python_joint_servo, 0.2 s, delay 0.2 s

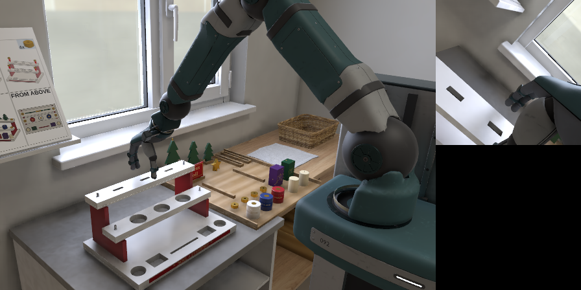R joints 89 40 103 0 0, 83 -607 996, 0 -1 -100, 1 -100 1, 69, tips 15 5 125, 21 89 126, 4 89 126. Torso joints 740. Base. Camera 673 192 1439, -70 -62 -35, -67 74 3
arm.servo_j([1.558, 0.691, 1.790, 0.008, -0.001])
arm.gripper.move(0.069)
arm.move_thumb(0.015, 0.005, 0.125)
arm.move_index(0.021, 0.089, 0.126)
arm.move_middle(0.004, 0.089, 0.126)
torso.move(0.740)
base.move(0.000, 0.000, 0.000)

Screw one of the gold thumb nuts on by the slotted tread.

arm.gripper.move(0.071)
arm.move_thumb(0.015, -0.012, 0.123)
arm.move_index(0.016, 0.106, 0.124)
arm.move_middle(0.006, 0.044, 0.079)
